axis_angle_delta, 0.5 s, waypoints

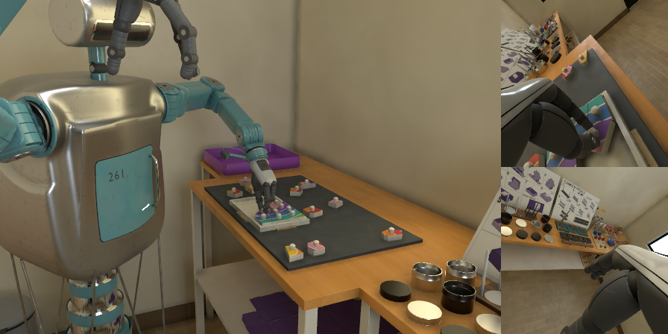R 467 -322 474, 0 0 -100, 100 0 0, 96, tips 15 -12 123, 21 106 124, 4 106 125. L 353 323 53, 1 -3 -100, -82 57 -2, 1, tips 15 -35 124, 16 -59 125, 6 -44 63. Base. Camera 810 -779 496, -40 88 -26, 91 41 0

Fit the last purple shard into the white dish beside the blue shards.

right position: 0.0 0.0 0.0
left position: 0.0 0.0 -0.4; rotation: 0.16 -0.64 0.75 0.3; gripper: 0.0; thumb: 0.1 -0.8 -0.2; index: 0.1 0.7 -0.2; middle: 0.0 0.0 0.0
